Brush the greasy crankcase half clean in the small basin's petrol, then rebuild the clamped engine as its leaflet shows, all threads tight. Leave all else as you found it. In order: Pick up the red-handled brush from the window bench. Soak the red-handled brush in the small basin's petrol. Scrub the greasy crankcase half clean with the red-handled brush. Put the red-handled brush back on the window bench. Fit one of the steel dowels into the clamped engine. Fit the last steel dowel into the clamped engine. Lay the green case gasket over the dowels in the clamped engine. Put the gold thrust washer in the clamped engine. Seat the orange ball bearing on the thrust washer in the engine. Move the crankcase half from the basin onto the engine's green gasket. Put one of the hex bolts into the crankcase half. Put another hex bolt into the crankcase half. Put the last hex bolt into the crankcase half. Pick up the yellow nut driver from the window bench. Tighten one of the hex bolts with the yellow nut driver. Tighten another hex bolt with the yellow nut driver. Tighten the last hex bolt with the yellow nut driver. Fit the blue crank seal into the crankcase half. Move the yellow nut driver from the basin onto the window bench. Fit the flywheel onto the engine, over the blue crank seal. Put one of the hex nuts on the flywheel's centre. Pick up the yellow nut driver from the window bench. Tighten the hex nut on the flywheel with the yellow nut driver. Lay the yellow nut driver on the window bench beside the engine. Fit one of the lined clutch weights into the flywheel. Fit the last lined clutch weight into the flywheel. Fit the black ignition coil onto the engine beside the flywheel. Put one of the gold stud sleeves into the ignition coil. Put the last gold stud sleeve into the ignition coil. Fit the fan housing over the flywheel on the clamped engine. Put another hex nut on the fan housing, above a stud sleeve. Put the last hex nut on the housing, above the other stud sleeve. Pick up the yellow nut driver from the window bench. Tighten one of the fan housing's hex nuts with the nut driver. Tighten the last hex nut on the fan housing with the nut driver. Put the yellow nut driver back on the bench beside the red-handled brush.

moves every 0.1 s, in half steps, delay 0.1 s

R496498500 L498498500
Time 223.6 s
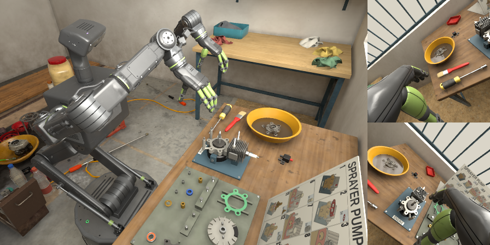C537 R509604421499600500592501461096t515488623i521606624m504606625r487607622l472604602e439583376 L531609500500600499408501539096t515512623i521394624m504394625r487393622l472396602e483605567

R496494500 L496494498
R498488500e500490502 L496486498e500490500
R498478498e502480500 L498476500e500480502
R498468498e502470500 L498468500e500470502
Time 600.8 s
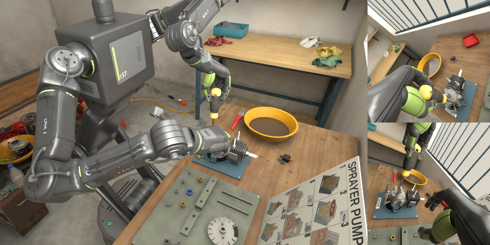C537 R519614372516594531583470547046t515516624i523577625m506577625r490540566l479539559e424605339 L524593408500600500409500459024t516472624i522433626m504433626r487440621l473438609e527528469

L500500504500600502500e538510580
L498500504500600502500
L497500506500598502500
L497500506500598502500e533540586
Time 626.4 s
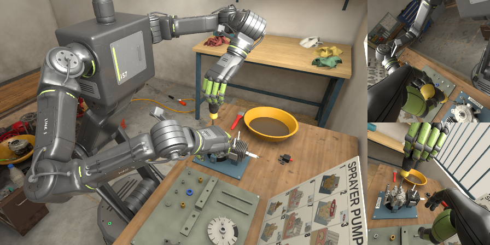C537 R519614372516594531583470547046t515516624i523577625m506577625r490540566l479539559e424605339 L524593407500600500579500561020t520470624i525434626m503437624r487439621l473437609e545558494

L498498504500514500500
L498498504500522500500
L498498502500522500500
L498498504500520500500
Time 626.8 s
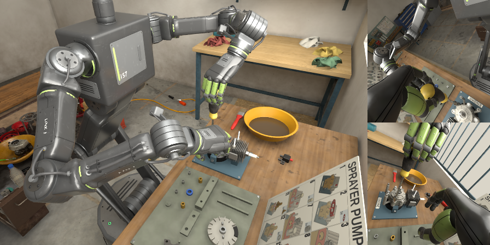C537 R519614372516594531583470547046t515516624i523577625m506577625r490540566l479539559e423605339 L524593407500600499582500557020t520470624i525434626m503437624r487439621l473437609e545558492

L498498504500516500500
Lt488464482i495527488m502509496
hold
hold
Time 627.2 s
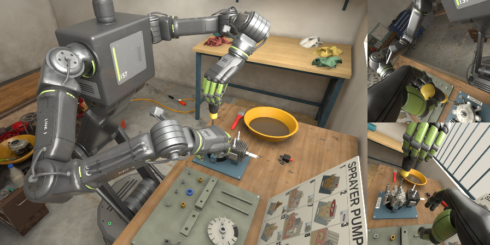C537 R519614372516594531583470547046t515516624i523577625m506577625r490540566l479539559e423605339 L524593407500600499587500549020t522470624i526434626m503438624r487439621l473437609e545559490

hold
Lt492480493i495514495m501504498
Lt501500500i499500500m500501500
Lt500502500i501498500m500498500r500498500l500498500
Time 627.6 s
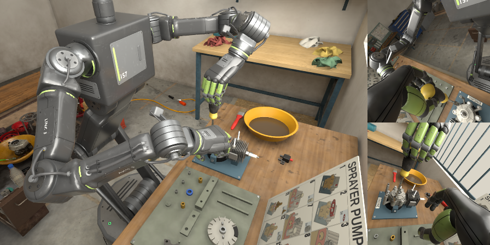C537 R519614372516594531583470547046t515516624i523577625m506577625r490540566l479539559e423605339 L524593407500600499587500549020t522471624i526434625m504437624r487439621l473437609e545559490

Lt498504500i502497500m500495500r500495500l500495500
Lt496510500i500491500m500488500r500486500l500486500
Lt494513500i497489499m500485500r500488500l500487500
Lt495509501i496494500m500491501r500489500l500490500
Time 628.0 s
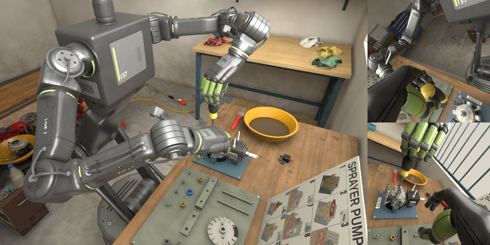C537 R519614372516594531583470547046t515516624i523577625m506577625r490540566l479539559e423605339 L524593407500600499588500547031t521476624i527428626m503431624r487433621l473430609e545559489

Lt496503500i496499500
hold
hold
L498498504500496500500i499501500m501500500
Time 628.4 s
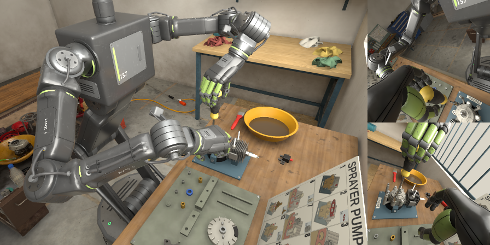C537 R519614372516594531583470547046t515516624i523577625m506577625r490540566l479539559e424605339 L524593407500600500588500547047t516484624i522422625m503422625r487422621l473420609e545559489

L498498504500490500500t499500500
L500498504500480498500
L499498506500468498500
L497498506500456500500e504488541
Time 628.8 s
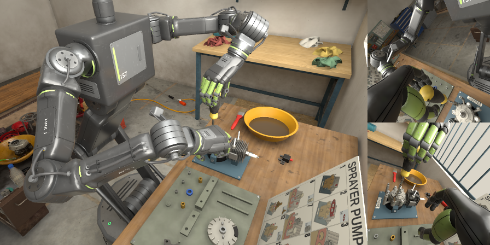C537 R519614372516594531583470547046t515516624i523577625m506577625r490540566l479539559e424605339 L524593407501600500584499554047t515484624i521423625m504422625r487422621l473420609e545559491

L497498506500448500500
L497496506498452500500
L495498506498460500500
L496498504500474500500
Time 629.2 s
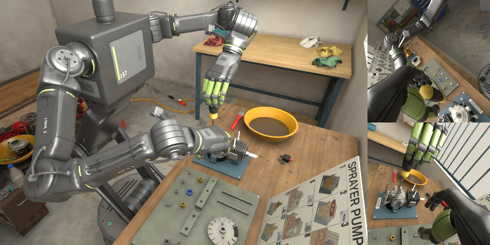C537 R519614372516594531583470547046t515516624i523577625m506577625r490540566l479539559e423605339 L524593408501600500560499580047t515484624i521423625m504422625r487422621l473420609e545556500

L498498502500488500500
L500498502e500496504
Le500498502
hold
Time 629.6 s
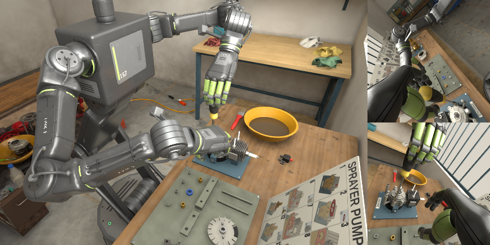C537 R519614372516594531583470547046t515516624i523577625m506577625r490540566l479539559e423605339 L523593408501600500549500587047t515484624i521423625m504422625r487422621l473420609e545554502

Lt500495500i500505500m500505500r500505500l500504500
hold
Li500505500m500505500r500505500l500504500
Lt500497500i500505500m500505500r500505500l500504500
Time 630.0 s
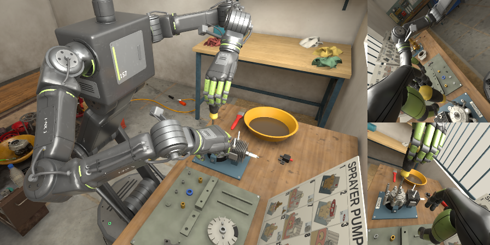C537 R519614372516594531583470547046t515516624i523577625m506577625r490540566l479539559e423605339 L523593408501600500549500587039t515481624i521427625m504426625r487426621l473424609e545554502

Lt500497500i500505500m500505500r500505500l500504500
Lt500497500i500505500m500505500r500505500l500504500
Lt500497500i500505500m500505500r500505500l500504500
Lt500496500i500505500m500505500r500505500l500505500
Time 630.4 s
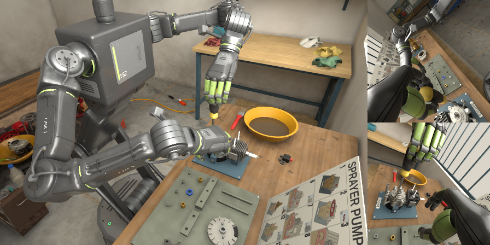C537 R519614372516594531583470547046t515516624i523577625m506577625r490540566l479539559e423605339 L523593408501600500549500587030t515477624i521433625m504432625r487432621l473428609e545554502

Lt500501500i500503500m499500500r500505500l500505500
Lt501484496i500507497m500504498r500505500l500507500
Lt503468489i499515494m500508496
Lt504463486i499518493m501510496
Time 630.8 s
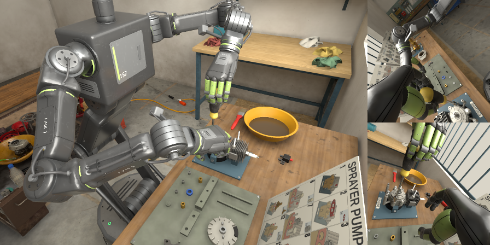C537 R519614372516594531583470547046t515516624i523577625m506577625r490540566l479539559e423605339 L523593408501600500549500587027t515477624i521436625m504434625r487438622l472435609e545554502

Lt502473491i499516495m500509497
hold
Li499517494
hold
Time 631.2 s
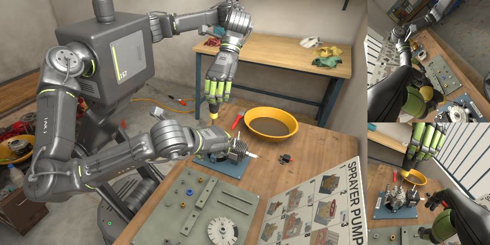C537 R519614372516594531583470547046t515516624i523577625m506577625r490540566l479539559e423605339 L523593408501600500549500587024t516473624i521435625m503434625r487440621l472438609e545554502

hold
L500490502
L500482502
L498476502
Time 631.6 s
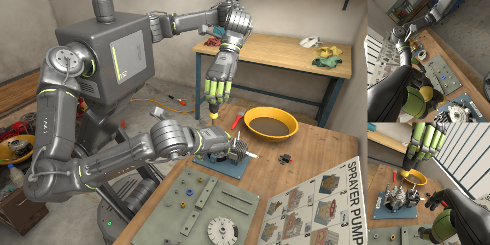C537 R519614372516594531583470547046t515516624i523577625m506577625r490540566l479539559e423605339 L524592408501600500549500587024t516473624i521435625m503434625r487440621l472438609e545554502

L498472504
L498480504t502470489i499520493m501510496
Lt503466486i499522492m501511495
Lt503463484i499524491m501513495
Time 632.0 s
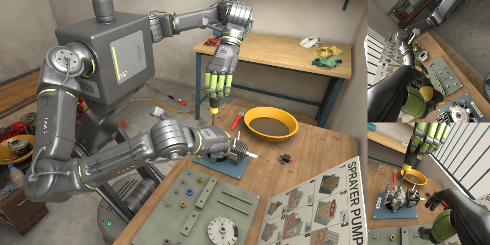C537 R519614372516594531583470547046t515516624i523577625m506577625r490540566l479539559e423605339 L523588408501600500549500587024t516473624i521435625m503434625r487440621l472438609e545552502

hold
L498494502
L500474504500492500500i498524490e496480504
L503452510500482500500
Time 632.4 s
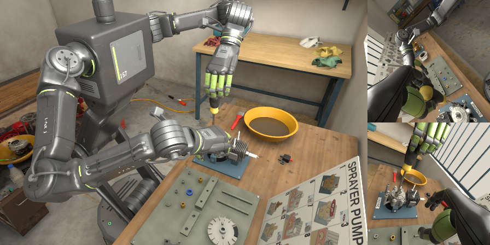C537 R519614372516594531583470547046t515516624i523577625m506577625r490540566l479539559e423605339 L523587408501600500549499587023t515472624i522435626m503434625r487440621l472438609e545552502

L513448531500476500500
L525458553500472500500
L531492566500468500500
L531524566500470500500e492510576
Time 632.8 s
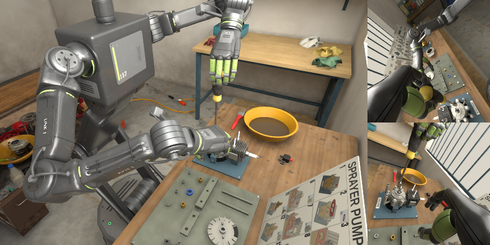C537 R519614372516594531583470547046t515516624i523577625m506577625r490540566l479539559e423605339 L527578414501600500534499594023t515473624i520435625m503434625r487440621l472438609e543546510

L523540547500476500500e494516556
L511540525500482500500e497514532
L501526510500490500500e499508514
L498506502
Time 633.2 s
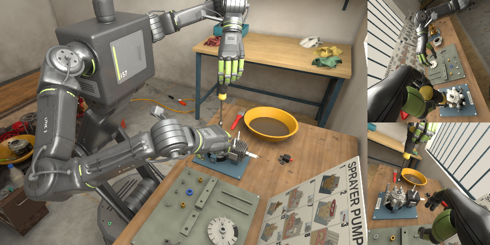C537 R520614372516594531583470547046t515516624i523577625m506577625r490540566l479539559e423605339 L532585425501600500515500599023t515473624i520435625m503434625r487440621l472438609e542548522

hold
hold
L500500502500482500500
L502504500500462500500
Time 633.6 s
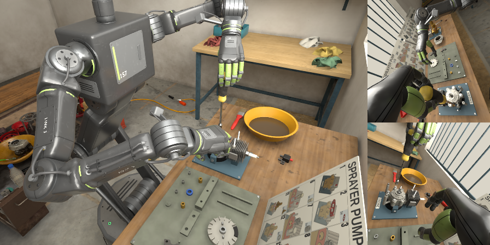C537 R519614372516594531583470547046t515516624i523577625m506577625r490540566l479539559e423605339 L532587424501600500514500599023t515473624i520435625m503434625r487440621l472438609e542549523

L500506498500458500500
L498504498500462498500
L498504500500482498500
L498502502500504500500
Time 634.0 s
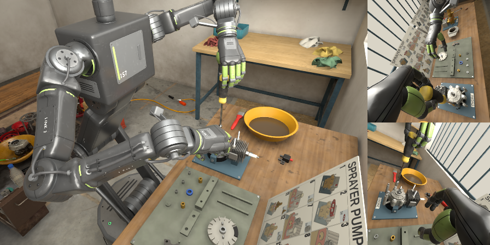C537 R519614372516594531583470547046t515516624i523577625m506577625r490540566l479539559e423605339 L533588424500600500488500599023t515473624i520435625m503434625r487440621l472438609e541546523

L500502502500512500500t502464484
L500500502500512500500
L498500502500508500500
L498498502
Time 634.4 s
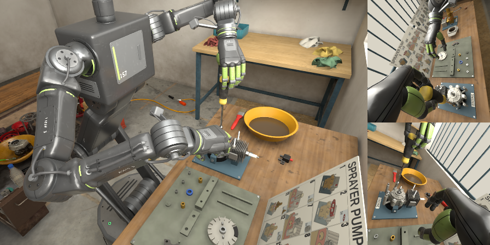C537 R520614372516594531583470547046t515516624i523577625m506577625r490540566l479539559e423605339 L533589424501600500490500599023t514473624i520435625m503434625r487440621l472438609e541547523

hold
hold
L496492500500488500500e496486498
L496490500500480500500e495478493
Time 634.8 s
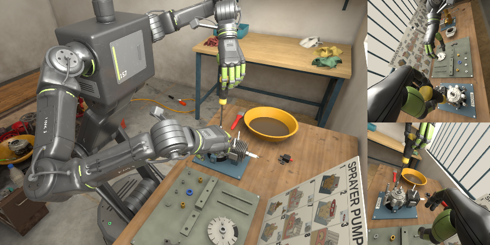C537 R519614372516594531583470547046t515516624i523577625m506577625r490540566l479539559e423605339 L533589424501600500491500600023t514473623i520435625m503434626r487440621l472438609e541547523

L494494499500490500500
L496500500500506500500
L498502502500514500500
L500500504500514500500
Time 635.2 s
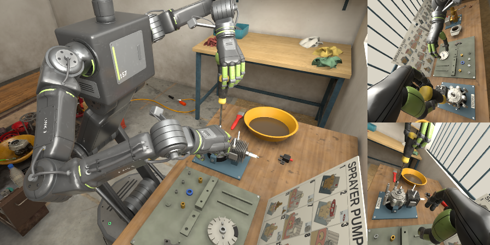C537 R519614372516594531583470547046t515516624i523577625m506577625r490540566l479539559e423605339 L532589423501600501485500599023t514473623i520435625m503434626r487440621l472438609e541545523

hold
L498498502
hold
hold
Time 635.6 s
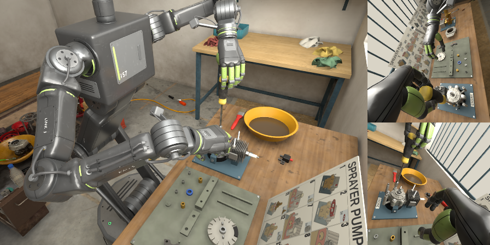C537 R520614372516594531583470547046t515516624i523577625m506577625r490540566l479539559e424605339 L532589424501600501491499600023t514473623i520435625m503434626r487440621l472438609e541546523

hold
hold
L500500502500504500500
L498500502500508500500
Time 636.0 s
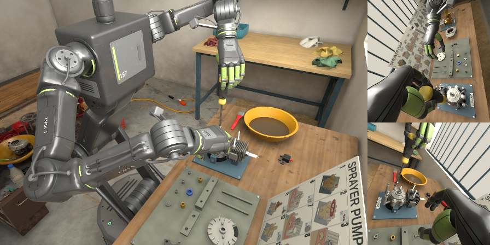C537 R519614372516594531583470547046t515516624i523577625m506577625r490540566l479539559e423605339 L532589424501600501491499600023t514473623i520435625m503434626r487440621l472438609e541546523

L498500502500510500500
L498500502500510500500
L498500502500510500500
L498500502500508500500
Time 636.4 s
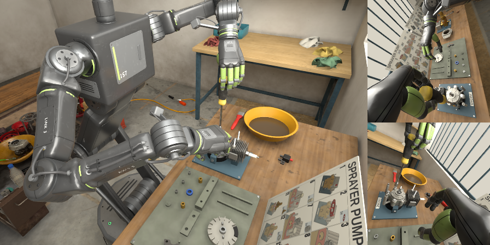C537 R520614372516594531583470547046t515516624i523577625m506577625r490540566l479539559e423605339 L532590424501600501498499600023t514473623i520435625m503434626r487440621l472438609e541547523

L500500502498508500500
L498500502498508500500
L498500502500508500500
L498500502500510500500
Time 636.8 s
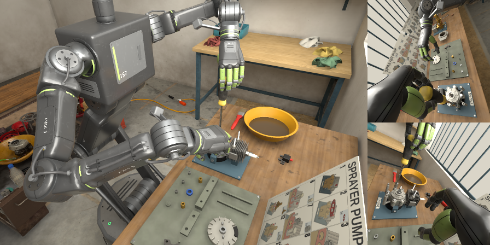C537 R519614372516594531583470547046t515516624i523577625m506577625r490540566l479539559e423605339 L532590424501600500504500600023t514473623i520435625m503434626r487440621l472438609e542549523

L498500502500510500500
L498500502500508500500
hold
hold
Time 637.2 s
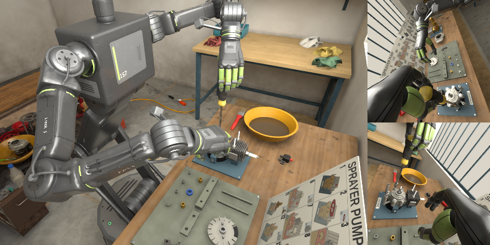C537 R519614372516594531583470547046t515516624i523577625m506577625r490540566l479539559e423605339 L532590424501600500512500599023t514472623i520435625m503434626r487440621l472438609e542550522

L500498502
L500496502
L498492502
L498490502500498500500
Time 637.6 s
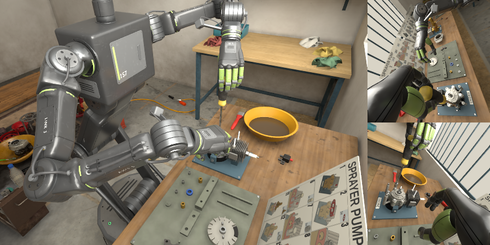C537 R519614372516594531583470547046t515516624i523577625m506577625r490540566l479539559e424605339 L532590424500600500512499599023t514472623i520435625m503434626r487440621l472438609e542550522

L498490502500482500500
L498490500500466500500
L500492500500460498500e492470501
L500494500500464498500
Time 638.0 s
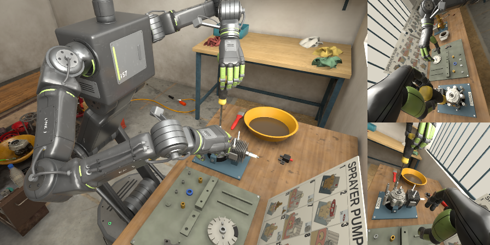C537 R520614372516594531583470547046t515516624i523577625m506577625r490540566l479539559e424605339 L532589423500600501499499600023t514472623i520435625m503434626r487440621l472438609e542548523

L498496502500484500500
L498500502500504500500
L500502502500512500500
L498502502500514500500
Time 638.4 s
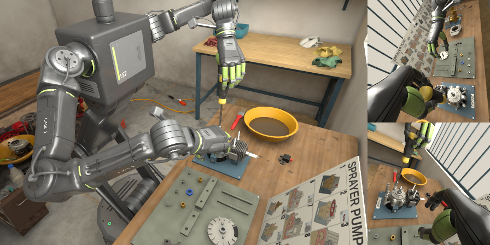C537 R519614372516594531583470547046t515516624i523577625m506577625r490540566l479539559e424605339 L532589423501600501485499599023t514472623i520435625m503434626r487440621l472438609e541545523

hold
hold
L498496502
hold
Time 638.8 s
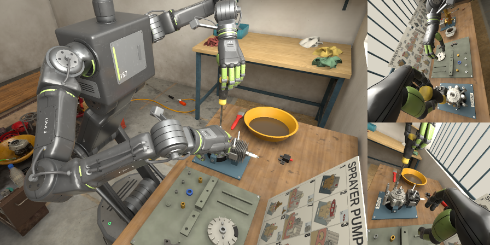C537 R520614372516594531583470547046t515516624i523577625m506577625r490540566l479539559e424605339 L532589423501600501491499600023t514472623i520435625m503434626r487440621l472438609e541546523

hold
L500498502500504500500
L498498502500510500500
L498498502500510500500
